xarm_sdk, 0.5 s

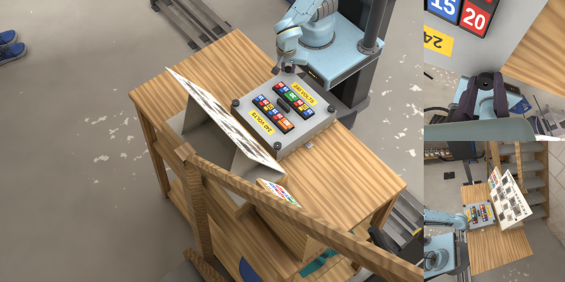R 362 153 83, 1 0 -100, 64 -77 0, 25. Base. Camera 1253 1090 1613, -27 -47 -84, -81 59 -6
arm.set_servo_cartesian([362.1, 152.6, 82.9, 179.9, -0.3, 39.5])
arm.set_gripper_position(295)
base.move(0.0, 0.0, 0.0)

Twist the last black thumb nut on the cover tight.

arm.set_servo_cartesian([360.1, 152.2, 81.8, 180.4, -0.2, 30.5])
arm.set_gripper_position(427)
base.move(0.0, 0.2, 0.0)
